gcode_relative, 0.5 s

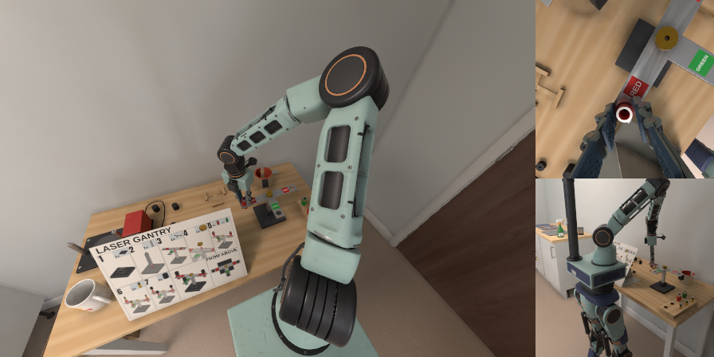R 463 19 183, 8 -8 -99, -71 -70 -1, 27. Base. Camera -5 104 784, 65 -27 -71, -38 -93 0

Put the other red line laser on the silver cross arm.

G91 G1 X-0.1 Y0.0 Z1.0 A0.0 B0.0 C0.0 S40.3
